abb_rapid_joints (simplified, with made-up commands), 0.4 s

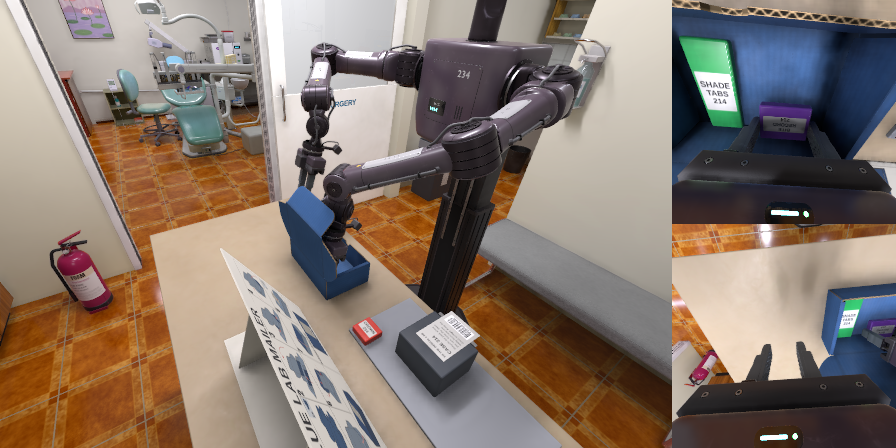R joints 94 54 -107 112 -68 -16 146, 488 -219 161, 26 0 -97, 0 100 0, 35. L joints 79 10 -110 67 -58 -14 147, 568 35 32, 24 0 -97, 0 100 0, 65. Torso joints 858. Base. Camera 880 582 635, -45 -69 -57, -85 53 2
T_ROB_R: MoveAbsJ [93.7,53.8,-106.5,112.3,-68.0,-16.1,146.3], v10, fine, tool0;
T_ROB_R: g_MoveTo 34.8;
T_ROB_L: MoveAbsJ [78.5,9.7,-110.4,66.6,-57.6,-13.7,147.2], v10, fine, tool0;
T_ROB_L: g_MoveTo 65.4;
Set_torso [858.4];
Set_base [0.0,0.0,0.0];

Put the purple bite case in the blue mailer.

T_ROB_R: MoveAbsJ [93.6,53.7,-106.6,112.1,-67.9,-16.1,146.2], v10, fine, tool0;
T_ROB_L: MoveAbsJ [77.6,8.2,-112.7,63.8,-55.3,-12.5,146.8], v40, fine, tool0;
T_ROB_L: g_MoveTo 76.4;
Set_base [0.0,-0.1,0.0];
